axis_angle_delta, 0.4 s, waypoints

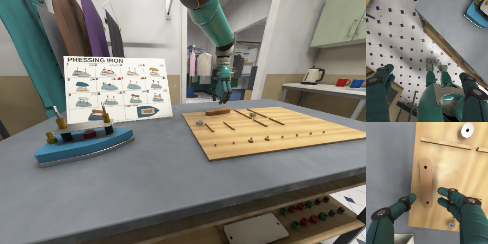R 391 -633 83, 0 0 -100, -88 48 0, 42, tips 0 -30 146, 12 29 147, -12 29 147. L 338 155 307, 0 0 -100, 0 -100 0, 126, tips 0 75 145, 12 -74 147, -12 -74 147. Base. Head -52 23. Camera 165 -73 211, 57 -72 -39, -78 -62 0

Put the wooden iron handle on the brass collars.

right position: 0.2 0.3 -5.4; rotation: -0.02 -0.11 0.99 0.5; gripper: 4.2; thumb: 0.0 0.1 0.0; index: 0.0 0.0 0.0; middle: 0.0 0.0 0.0
left position: 0.0 0.0 0.0
base: 0.0 0.0 0.0
head: 0.1 0.0
